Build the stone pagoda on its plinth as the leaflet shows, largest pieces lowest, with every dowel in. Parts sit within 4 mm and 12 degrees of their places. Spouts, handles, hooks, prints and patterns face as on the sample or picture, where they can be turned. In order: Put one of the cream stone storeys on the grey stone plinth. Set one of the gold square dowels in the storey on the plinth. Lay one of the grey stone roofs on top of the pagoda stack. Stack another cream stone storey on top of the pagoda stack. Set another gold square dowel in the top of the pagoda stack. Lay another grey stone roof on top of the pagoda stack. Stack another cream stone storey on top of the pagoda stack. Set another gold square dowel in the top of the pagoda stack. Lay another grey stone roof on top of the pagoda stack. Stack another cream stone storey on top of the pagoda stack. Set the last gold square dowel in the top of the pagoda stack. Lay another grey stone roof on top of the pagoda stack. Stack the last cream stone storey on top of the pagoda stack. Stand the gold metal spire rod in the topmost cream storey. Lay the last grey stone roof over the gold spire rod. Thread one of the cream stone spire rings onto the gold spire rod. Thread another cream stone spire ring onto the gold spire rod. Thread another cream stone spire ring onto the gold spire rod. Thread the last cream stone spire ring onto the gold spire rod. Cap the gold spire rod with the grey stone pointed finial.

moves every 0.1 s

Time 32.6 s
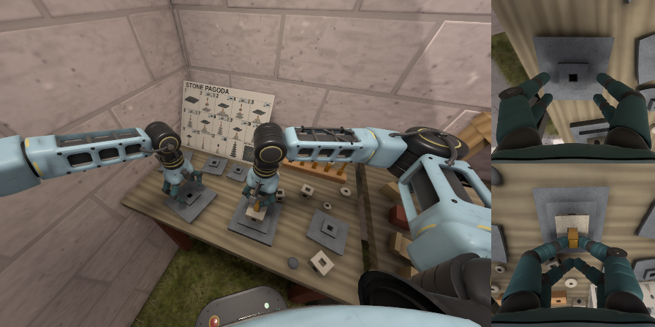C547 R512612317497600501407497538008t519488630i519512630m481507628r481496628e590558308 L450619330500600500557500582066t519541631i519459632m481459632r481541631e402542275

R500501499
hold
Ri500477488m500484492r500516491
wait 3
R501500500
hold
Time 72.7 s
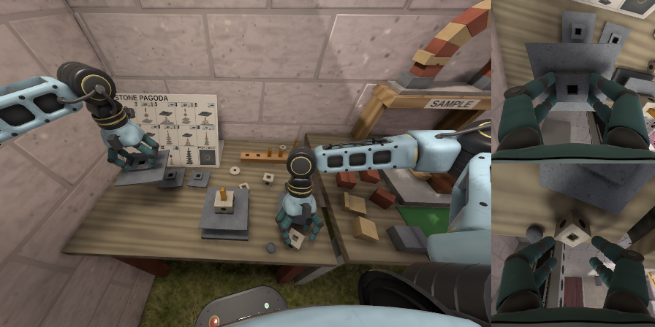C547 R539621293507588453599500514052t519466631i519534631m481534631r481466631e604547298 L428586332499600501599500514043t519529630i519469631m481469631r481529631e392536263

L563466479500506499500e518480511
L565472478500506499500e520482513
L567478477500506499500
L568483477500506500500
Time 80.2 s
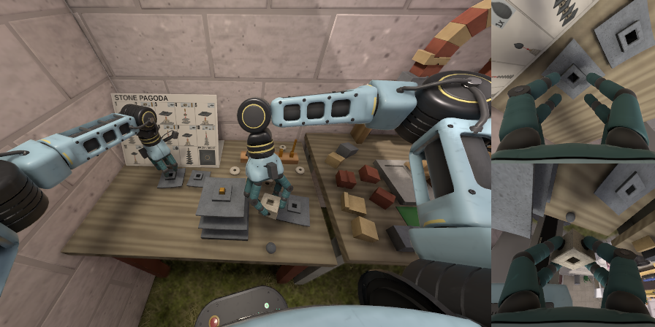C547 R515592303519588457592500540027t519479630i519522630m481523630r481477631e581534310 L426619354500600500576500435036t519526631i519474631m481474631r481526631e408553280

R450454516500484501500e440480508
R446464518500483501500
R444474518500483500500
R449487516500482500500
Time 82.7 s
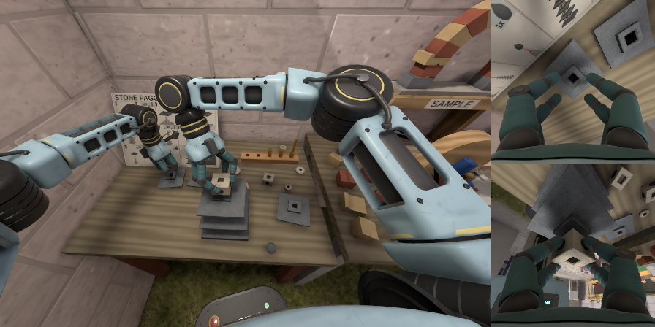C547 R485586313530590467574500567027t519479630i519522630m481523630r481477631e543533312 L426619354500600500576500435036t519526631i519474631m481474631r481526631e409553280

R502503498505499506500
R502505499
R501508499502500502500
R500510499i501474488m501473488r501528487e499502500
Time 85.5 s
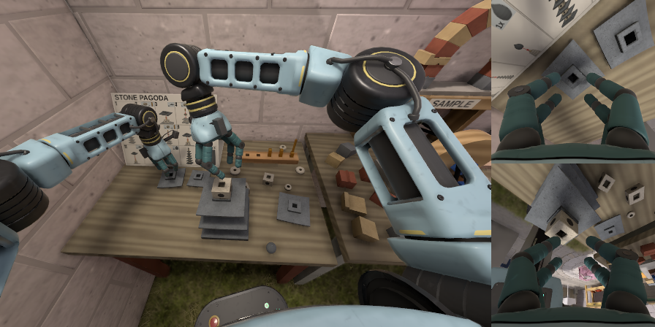C547 R490576319525593472572501569031t518477631i519524631m481524631r481476631e548528311 L426619354500600500576500435036t519526631i519474631m481474631r481526631e409552280

R528506531504487506500t500505498i500492498m500492498r500509498e522493500
R533515538504482508500t500502500i500497500m500498500r500503500e529502503
R538523544505480509500t500505499i500493498m500492498r500507498e534509505
R541528549505481509500t500499501i500502501m500501501r500499501
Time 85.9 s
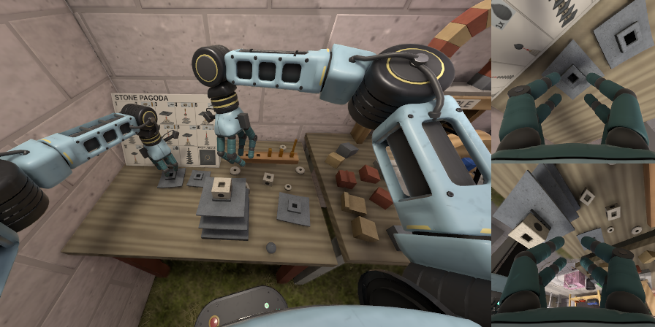C547 R500581332522596480558504582020t518482630i519518630m481517630r481483630e557527311 L426619354500600500576500435036t519526631i519474631m481474631r481526631e409552280

R542530551505481509500t500499501i500501501
R541531553505482509500m500503501
R540530554505482509500
R540529555505482508500
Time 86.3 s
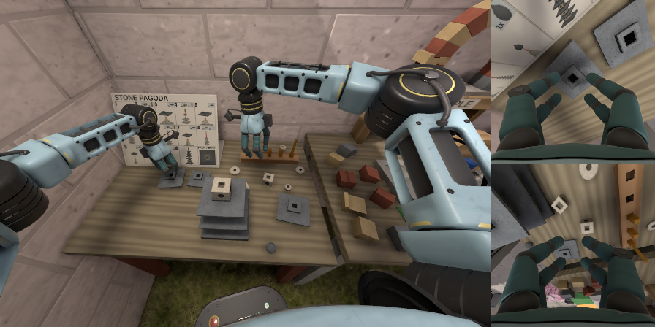C547 R513591349515598488540505592024t518479632i519520631m481520631r481481631e568533313 L426619354500600500576500435036t519526631i519474631m481474631r481526631e408552280

R540528556505482508500
R538527557505482508500
R537526557505481509500
R532523552505481509500
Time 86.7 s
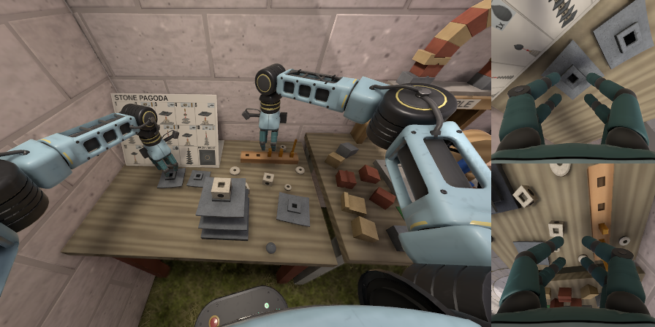C547 R525600368507600495520504598024t518479632i519520631m481520631r481480631e573540313 L426619354500600500576500435036t519526631i519474631m481474631r481526631e408552280

R527520543506482508500
R521518535505486507500
R518520530
R514521524
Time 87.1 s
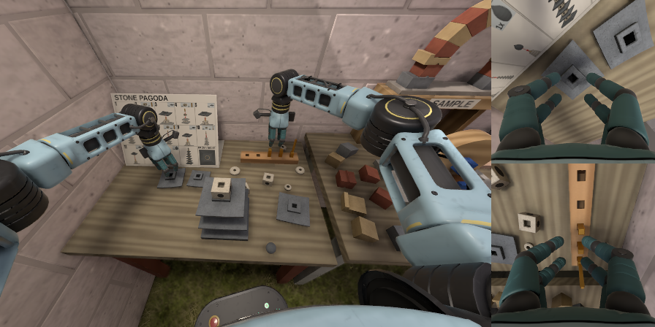C547 R532606380500600499505501600024t518479632i519520631m481520631r481480631e572546314 L426619354500600500576500435036t519526631i519474631m481474631r481526631e408552280

R509521516
R504517507
hold
R500504499
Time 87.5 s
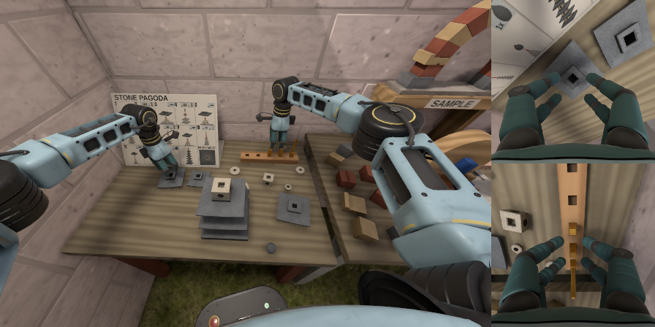C547 R534612383500600500504500600024t518479632i519520631m481520631r481480631e570549315 L426619354500600500576500435036t519526631i519474631m481474631r481526631e408552280

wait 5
R499499498
hold
hold
R500499498
hold
hold
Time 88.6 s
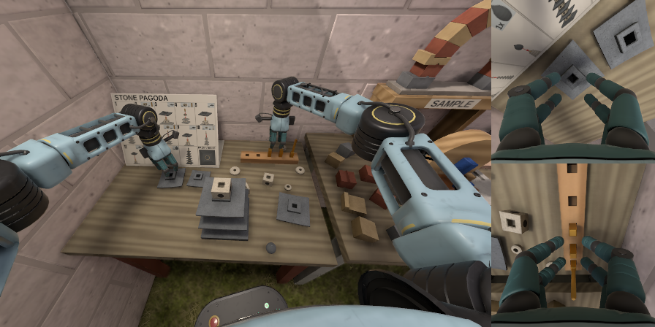C547 R534612383500600500505500600024t518479632i519520631m481520631r481480631e570549315 L426619354500600500576500435036t519526631i519474631m481474631r481526631e408552280

R500507498
R499515498
R499524498
R500527498t500506500i500495500m500495500r500505500
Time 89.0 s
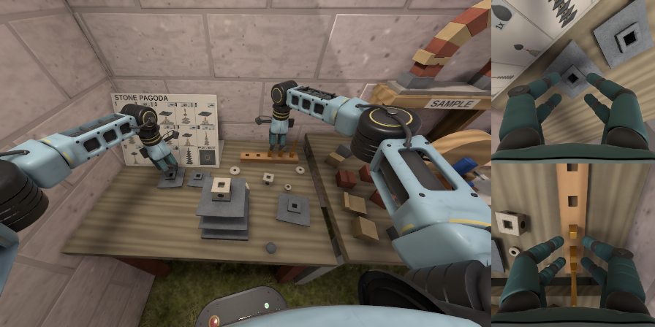C547 R533616383500600500505500600024t518479632i519520631m481520631r481480631e570551315 L426619354500600500576500435036t519526631i519474631m481474631r481526631e408552280

R500523498e494508502
R500516498t500506500i500495500m500495500r500506500e494505501
R500507499t500506500i500495500m500495500r500506500
Ri500495500m500495500r500505500
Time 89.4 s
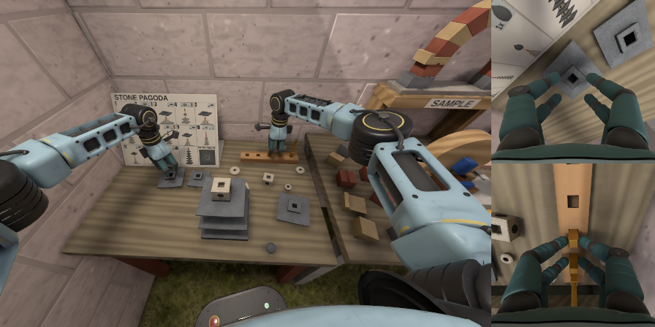C547 R533622383500600500505500600013t518486632i519515631m481514631r481486631e569553315 L426619354500600500576500435036t519526631i519474631m481474631r481526631e408552280

Rt500504498i500496498m500496498r500505498
Rt500510495i500486494m500487494r500513494
Rt500514493i500479489m500482490r500519490
Rt500512494i500481491m500486493r500514492
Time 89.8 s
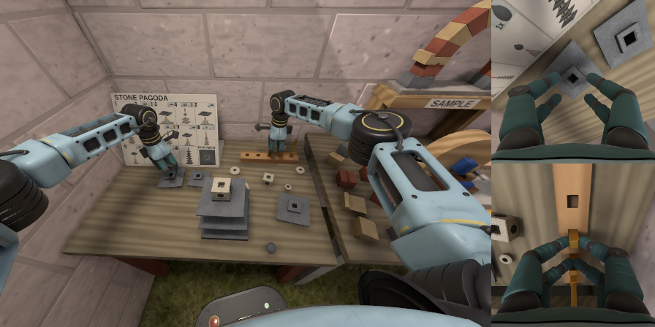C547 R533622383500600500505500600009t518489631i519514631m481506628r481495628e569553315 L426619354500600500576500435036t519526631i519474631m481474631r481526631e408552280

Rt500512495i500480491m500488494r500512494
Rt500513495i500479491m500487494r500512494
Rt500513494i500478490m500486493r500513493
hold
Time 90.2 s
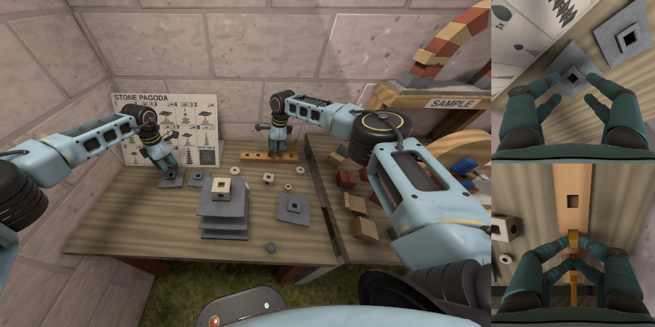C547 R533622383500600500505500600008t518489631i519513631m481506628r481495628e569553315 L426619354500600500576500435036t519526631i519474631m481474631r481526631e408552280

R500496498t500513494i500480490m500488494
R500491498i500480491r500512494
R500481498
R499471496
